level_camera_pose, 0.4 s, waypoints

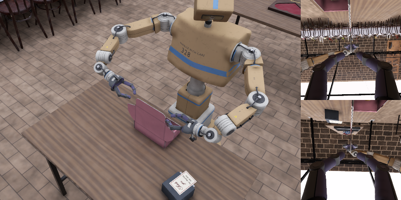R -72 1010 1053, 75 24 -61, 63 0 77, 26, tips 0 -22 146, 0 21 146. L 134 1009 883, -75 24 61, -63 0 -77, 26, tips 0 21 146, 0 -21 147. Base. Camera 1282, 2 71 71, 100 -3 0
R482752513575524439563500577026t500500500i500500500 L534752471425524561437500423026t500500500i500500500 B500500500

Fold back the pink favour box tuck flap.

R485753511575524438563500577024t500501500i500499500 L531753473425524561437500423023t500499500i500503499
